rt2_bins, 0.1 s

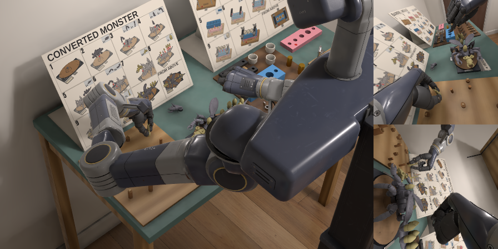R 468 -161 121, 69 -23 -68, 61 68 39, 0, tips 21 44 80, 17 47 124, 6 44 75, -10 40 66, -22 39 60. L 540 74 53, -24 -10 -97, -40 91 0, 0, tips 15 -37 124, 16 -56 125, 6 -44 69, -10 -41 61, -21 -40 55. Base. Camera -402 787 1345, 50 -46 -73, -66 -75 1

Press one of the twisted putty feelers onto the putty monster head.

0 128 128 128 128 128 128 255 128 128 128 128 128 128 128 128 128 128 128 128 128 128 128 128 128 128 128 128 128 255 128 128 128 128 128 128 128 128 128 128 128 128 128 128 128 128 128 128
